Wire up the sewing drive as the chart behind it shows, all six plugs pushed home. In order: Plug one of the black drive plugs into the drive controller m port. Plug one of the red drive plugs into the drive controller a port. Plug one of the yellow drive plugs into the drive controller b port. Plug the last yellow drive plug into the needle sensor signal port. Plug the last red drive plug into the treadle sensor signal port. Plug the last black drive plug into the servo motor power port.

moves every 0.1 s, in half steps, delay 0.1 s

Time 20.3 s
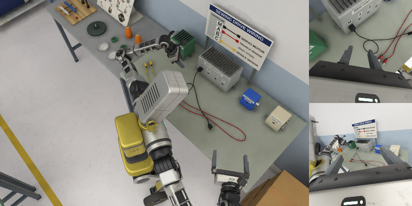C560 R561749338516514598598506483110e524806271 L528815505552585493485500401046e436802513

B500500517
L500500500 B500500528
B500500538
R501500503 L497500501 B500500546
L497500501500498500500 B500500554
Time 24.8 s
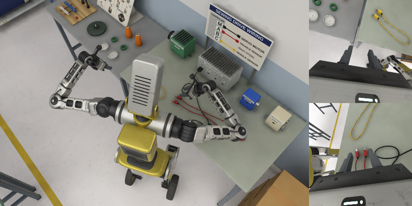C560 R523835465440574531552506585046e592819389 L409815507537585538571501430046e348802437

R482544517498512478500
R490528510
R494516506499502497500
R499508502
hold
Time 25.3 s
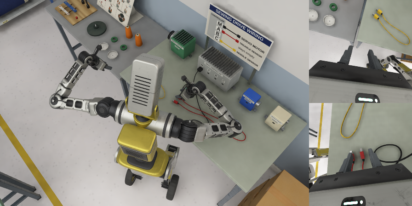C560 R519845469453582533558500582046e589823397 L409815507537585538571501430046e348802437

hold
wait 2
R503508499500500500481
R504520500
R504536500500498500500
R503548499500496500500
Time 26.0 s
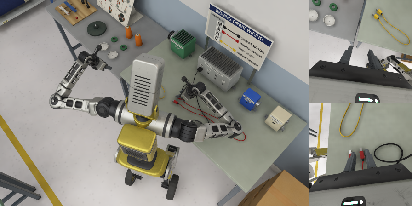C560 R520847468453582533558500582027e589824396 L409815507537585538571500430046e348802437

R503542499
R500526500
R500516500
R500512500
R500508500
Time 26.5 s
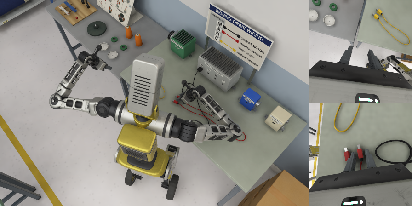C560 R520856468452581532556500583027e588827393 L409815507537585538571500430046e348802437

hold
hold
R500504500498498499473
hold
hold
hold
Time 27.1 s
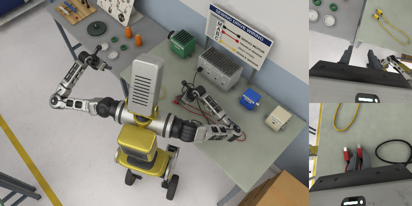C560 R520856468452582532556500583013e588827393 L409815507537585538571500430046e348802437

hold
hold
R500484500
R500462500498502504500
R503446504493506517500
R504444505486510531500
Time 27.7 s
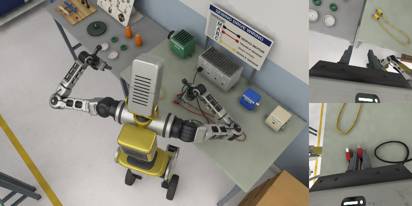C560 R520851468450581532557503582013e588826394 L409815507537585538571500430046e348802437

R506446506477514542500
R508448507473518547500
R511450508472522548500
R517452511470524547500
R522454514471526546500
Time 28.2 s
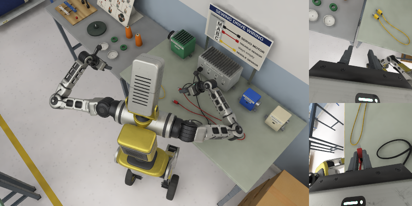C560 R523837470426562525560545567013e589824393 L409815507537585538571500430046e348802437

R526458519470530543500
R532466524472534539500
R539472528473538538500
R545482531475542534500
R547492535478544532500
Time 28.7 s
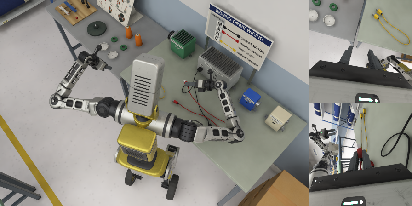C560 R532827477416539537551580531013e590824388 L409815507537585538571500430046e348802437

R547498535484548530500
R549500536487552529500
R547502535492554527500
R546504532496554525500
R546510532499556522500
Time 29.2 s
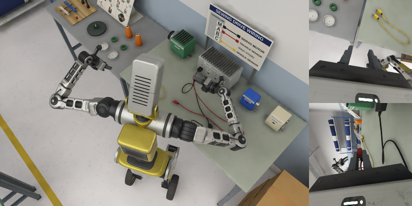C560 R545827486432524570533594499013e591823378 L409815507537585538571500430046e348802437

R543516530505554521500
R529516522507540517500
R517512514505528512500
R510510510504520509500
R510510507505518507500
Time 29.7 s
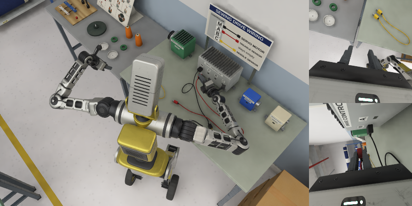C560 R553830492460513591515599493013e592820372 L409815507537585538571500430046e348802437

R510512507505518507500
R516516509506524510500e514466521
R521528511510532515500e502500522
R522536514510532515500e491530520
R524536520506522510500e488536518
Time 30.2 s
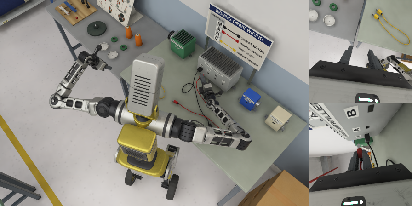C560 R557836495481503598504600498013e595814376 L409815507537585538571501430046e348802437

R524528520503510504500
R517514514
R510506507
hold
hold
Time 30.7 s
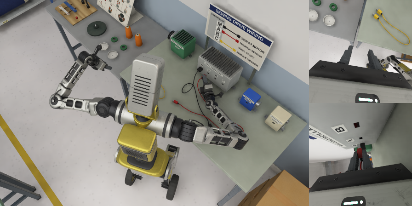C560 R561840499488500599501600500013e592820380 L409815507537585538571500430046e348802437

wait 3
R502502501
R504504505
R506506506
R506508506501500503500
R506508506
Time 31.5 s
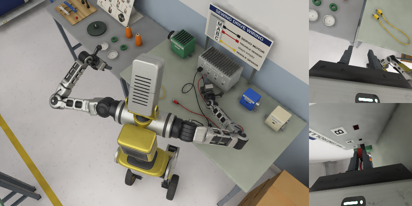C560 R562841500488500599501600500013e592820380 L409815507537585538571500430046e348802437

R506508506
R506506506
R508504507
R510500507
R510498507
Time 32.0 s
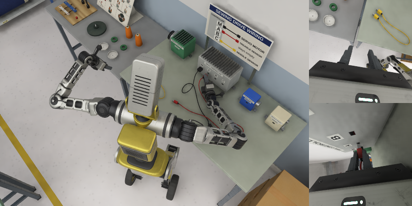C560 R564843501488500599499600500013e591822381 L409815507537585538571500430046e348802437

R510500507
R510500507
R511500508
R511500508
R513500509
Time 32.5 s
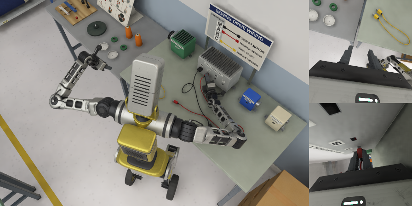C560 R566843503488500599500600500013e591822382 L409815507537585538571500430046e348802437

R516500513
R519500515
R517500514
R521500516
R524500520
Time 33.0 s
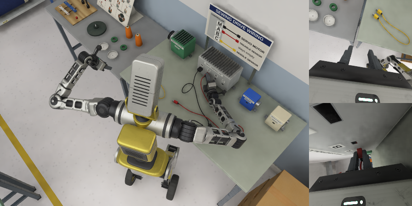C560 R567843504487500599500600500013e591823382 L409815506537585538571500430046e348802437

R502502501500502500500
R502502501500504500500
hold
hold
hold
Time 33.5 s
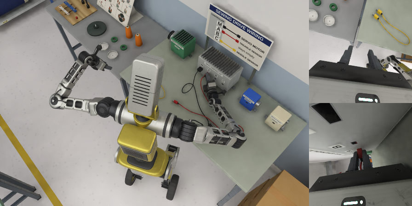C560 R567843504487500599500600500013e591823382 L409815507537585538571500430046e348802437

hold
R503500499500502500500
R501500498
hold
hold
R501500498500502500533
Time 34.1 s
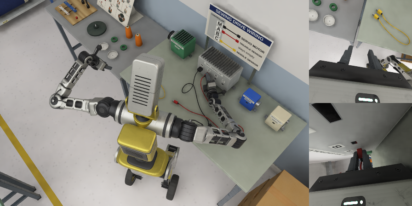C560 R567843504488500599500600500013e591823382 L409815507537585538571500430046e348802437

hold
hold
R500500500
R501500498
R500498487
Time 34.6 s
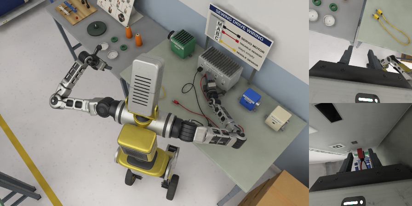C560 R567843504488500599500600500046e591823382 L409815507537585538571500430046e348802437

R499496472
R498484453
R491468441502496496500
R470444454504482480500
R444428481507468465500
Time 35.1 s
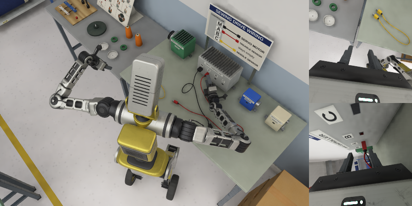C560 R565838493486500599503600501046e593816374 L409815507537585538571500430046e348802437

R422440514509464457500
R405464537510464453500
R396482553509466450500
R396492558509468450500
R397498560507470449500
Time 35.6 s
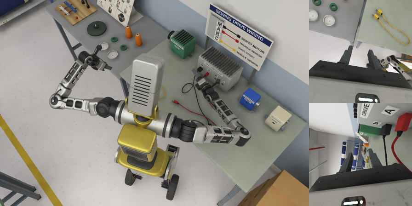C560 R542826500455504589541590516046e595814382 L409815507537585538571501430046e348802437

R398500563504474446500e482492609
R398504563502480446500e469502608
R400504562499484447500
R401504560496486448500
R402508559492488448500e440470615
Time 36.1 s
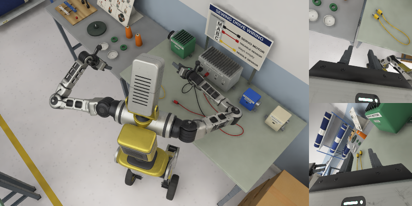C560 R514827517445528579575559531046e588812412 L409815507537585538571501430046e348802437

R402512559489490449500e426456617
R404514560486492449500e407450613
R405524558482494449500e388446606
R411534554479494450500
R422542547479494455500
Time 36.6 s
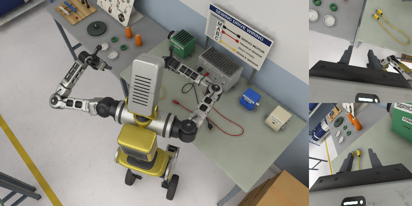C560 R488832533461560569592522533046e565801442 L409815507537585538571501430046e348802437

R437548536480496462500
R456546526485496474500
R471540516489498483500
R485530510494500490500
R491518504
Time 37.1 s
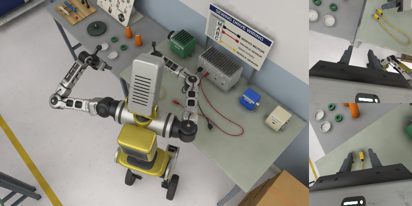C560 R475843541478578558594500535046e536796454 L409815507537585538571501430046e348802437

R496508503
hold
hold
hold
hold
R502510496500498500481
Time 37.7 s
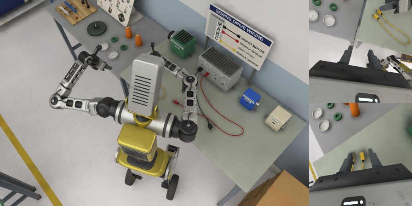C560 R474844541478579558594500535046e533797455 L409815507537585538571500430046e348802437

R503522495
R503538495499500502500
R502550496
R501544498
R500526500
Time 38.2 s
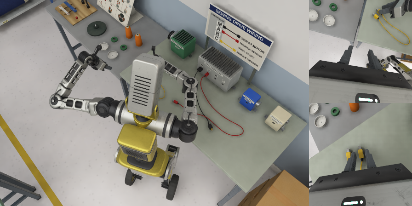C560 R474853540478579558593500536027e534801454 L409815507537585538571500430046e348802437

R500516500
R500514500
hold
hold
hold
R500504500498500499473
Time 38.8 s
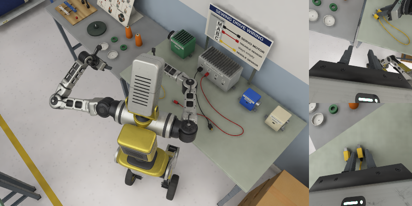C560 R474856540478578558593500536027e533803454 L409815507537585538571501430046e348802437

hold
hold
hold
hold
hold
R496484498
